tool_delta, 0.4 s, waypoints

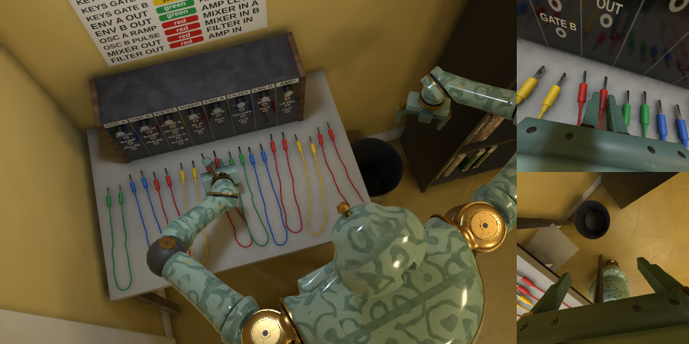R 403 1303 654, 1 100 0, 97 -1 -24, 110. L -208 1403 572, -21 65 73, 96 -2 29, 12. Base. Camera 2227, -5 93 36, 100 6 0

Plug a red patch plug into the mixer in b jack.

R500500500 L557485440496500503488 B500500500
